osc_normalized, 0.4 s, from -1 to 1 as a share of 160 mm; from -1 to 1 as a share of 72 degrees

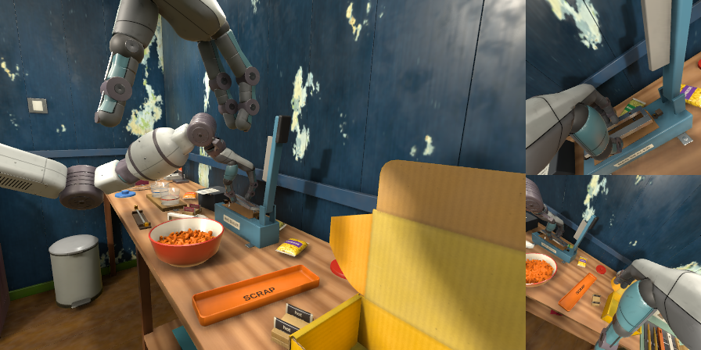R 577 -353 359, 0 0 -100, 100 0 0, 119, tips 21 -14 152, 30 130 154, 6 130 155. L 916 72 116, 3 -1 -100, -100 0 -3, 36, tips 22 -31 152, 33 -80 153, 8 -95 156. Base. Camera 472 -652 345, 58 79 -18, 81 -59 2

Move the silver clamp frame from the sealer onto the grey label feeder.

[0.000, 0.000, 0.000, 0.000, 0.000, 0.000, -1.00, 0.000, 0.000, 0.000, 0.000, 0.000, 0.000, 0.000, 0.000, 0.000, 0.003, 0.035, 0.045, 0.000, 0.000, 0.000, 0.66, 0.001, -0.009, -0.003, -0.001, 0.006, -0.003, 0.001, 0.007, -0.004, 0.000, 0.000, 0.000]
